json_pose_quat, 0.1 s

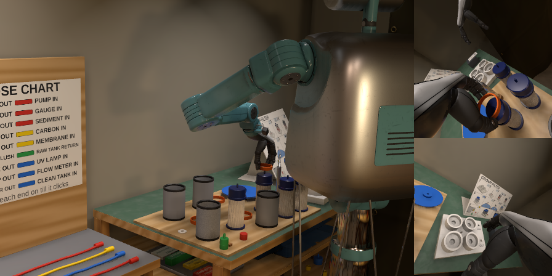R 461 -225 248, 0 0 -100, 100 0 0, 96, tips 15 -12 123, 21 106 124, 4 106 125. L 442 78 180, 0 0 -100, -49 87 0, 53, tips 15 -13 124, 24 -80 125, 6 -81 125. Base. Camera -1206 910 658, 92 -34 -21, -34 -94 3
{"right": {"position": [0.461, -0.225, 0.248], "rotation": [0.000, 0.707, 0.707, 0.000], "gripper": 0.096, "thumb": [0.015, -0.012, 0.123], "index": [0.021, 0.106, 0.124], "middle": [0.004, 0.106, 0.125]}, "left": {"position": [0.442, 0.078, 0.180], "rotation": [0.000, -0.254, 0.967, 0.000], "gripper": 0.053, "thumb": [0.015, -0.013, 0.124], "index": [0.024, -0.080, 0.125], "middle": [0.006, -0.081, 0.125]}, "base": [0.000, 0.000, 0.000]}

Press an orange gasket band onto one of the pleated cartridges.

{"left": {"position": [0.441, 0.074, 0.163], "rotation": [-0.001, -0.259, 0.966, 0.000], "gripper": 0.052}}
